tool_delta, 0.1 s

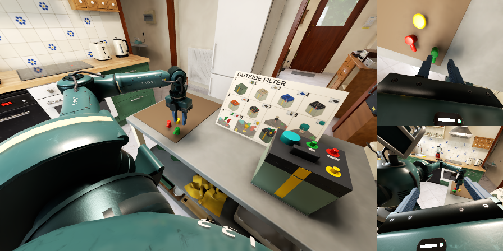R 309 32 24, -89 7 45, 40 -36 84, 110. L -42 361 484, 1 100 1, 86 -1 -52, 38. Base. Head 48 39. Camera 455, 0 63 78, 100 0 0

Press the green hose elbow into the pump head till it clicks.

R500500500 L500483523500499499500 B500500500
